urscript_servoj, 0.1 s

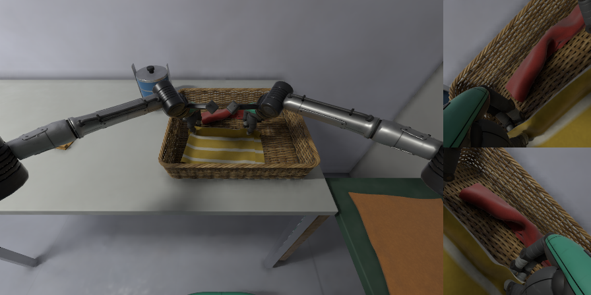R joints 76 33 -83 82 47 -56 49, 620 -96 36, 0 0 -100, 98 18 0, 0, tips 19 40 123, 23 56 126, 7 54 125, -10 43 56, -22 42 51. L joints 75 32 -82 81 46 -57 48, 624 94 36, 0 1 -100, -98 18 0, 1, tips 16 -40 123, 24 -56 125, 5 -55 125, -10 -43 56, -22 -42 51. Torso joints 263. Base. Head 0 42. Camera 128 0 495, 67 0 -74, 0 -100 0
servoj([1.3260, 0.5812, -1.4565, 1.4368, 0.8216, -0.9734, 0.8479]) # right
rq_move(255) # right
set_thumb([0.019, 0.040, 0.123]) # right
set_index([0.023, 0.056, 0.126]) # right
set_middle([0.007, 0.054, 0.125]) # right
set_ring([-0.010, 0.043, 0.056]) # right
set_little([-0.022, 0.042, 0.051]) # right
servoj([1.3140, 0.5574, -1.4343, 1.4136, 0.8052, -0.9929, 0.8349]) # left
rq_move(254) # left
set_thumb([0.016, -0.040, 0.123]) # left
set_index([0.024, -0.056, 0.125]) # left
set_middle([0.005, -0.055, 0.125]) # left
set_ring([-0.010, -0.043, 0.056]) # left
set_little([-0.022, -0.042, 0.051]) # left
set_torso([0.263])
set_base([0.000, 0.000, 0.0000])
set_head([-0.0003, 0.7332])

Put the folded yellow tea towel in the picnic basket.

servoj([1.3267, 0.5763, -1.4555, 1.4266, 0.8247, -0.9707, 0.8416]) # right
rq_move(202) # right
set_thumb([0.015, 0.026, 0.124]) # right
set_index([0.024, 0.069, 0.126]) # right
set_middle([0.007, 0.068, 0.126]) # right
set_ring([-0.010, 0.041, 0.062]) # right
set_little([-0.021, 0.039, 0.057]) # right
servoj([1.3148, 0.5527, -1.4336, 1.4038, 0.8070, -0.9899, 0.8301]) # left
rq_move(201) # left
set_thumb([0.015, -0.026, 0.124]) # left
set_index([0.023, -0.069, 0.125]) # left
set_middle([0.006, -0.068, 0.125]) # left
set_ring([-0.010, -0.041, 0.064]) # left
set_little([-0.021, -0.040, 0.058]) # left
set_head([0.0008, 0.7348])
